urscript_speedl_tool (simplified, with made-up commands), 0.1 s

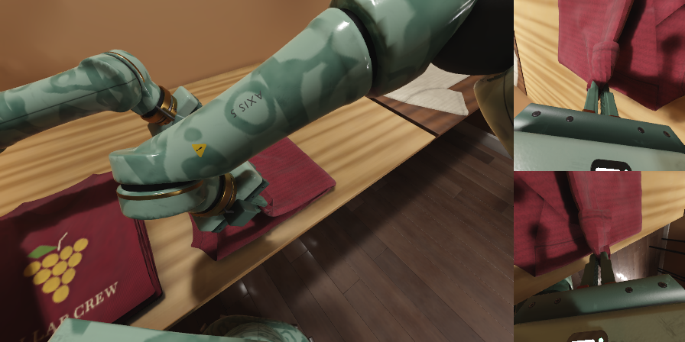R 1 331 172, 45 84 29, 70 -54 47, 7. L -121 331 357, 46 84 30, -70 55 -46, 6. Base. Head 6 53. Camera 437, 0 80 60, 100 0 0

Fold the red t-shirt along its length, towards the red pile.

right: speedl(in_tool([0.005, -0.089, 0.023, 0.00, 0.00, 0.00]), a=5)
right: rq_move(239)
left: speedl(in_tool([-0.003, 0.081, 0.027, 0.00, 0.00, 0.00]), a=5)
left: rq_move(240)
set_base([0.000, 0.000, 0.00])
set_head([0.00, 0.00])
